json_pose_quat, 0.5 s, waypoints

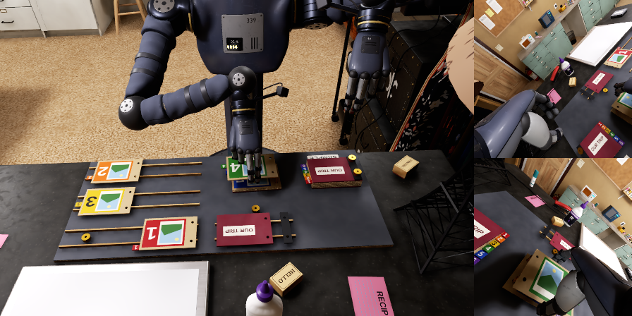R 482 7 821, 2 0 -100, 100 3 2, 85, tips 15 -3 124, 24 97 125, 6 97 125, -10 42 56, -22 42 51. L 528 220 1048, 0 0 -100, -97 25 0, 26, tips 15 -26 124, 24 -67 125, 7 -67 125, -10 -41 66, -21 -39 60. Base. Camera 1180 -25 1491, -74 -1 -68, 2 100 -4
{"right": {"position": [0.482, 0.007, 0.821], "rotation": [0.005, 0.695, 0.719, 0.007], "gripper": 0.085, "thumb": [0.015, -0.003, 0.124], "index": [0.024, 0.097, 0.125], "middle": [0.006, 0.097, 0.125], "ring": [-0.010, 0.042, 0.056], "little": [-0.022, 0.042, 0.051]}, "left": {"position": [0.528, 0.220, 1.048], "rotation": [0.000, -0.612, 0.791, 0.001], "gripper": 0.026, "thumb": [0.015, -0.026, 0.124], "index": [0.024, -0.067, 0.125], "middle": [0.007, -0.067, 0.125], "ring": [-0.010, -0.041, 0.066], "little": [-0.021, -0.039, 0.060]}, "base": [0.000, 0.000, 0.000]}

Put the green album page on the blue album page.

{"right": {"position": [0.482, 0.018, 0.813], "rotation": [0.001, 0.696, 0.718, 0.006], "gripper": 0.070, "thumb": [0.016, 0.012, 0.125], "index": [0.023, 0.090, 0.126], "middle": [0.006, 0.092, 0.125], "ring": [-0.010, 0.042, 0.057], "little": [-0.021, 0.042, 0.051]}, "left": {"position": [0.528, 0.221, 1.048], "thumb": [0.015, -0.027, 0.124], "index": [0.024, -0.068, 0.126]}}
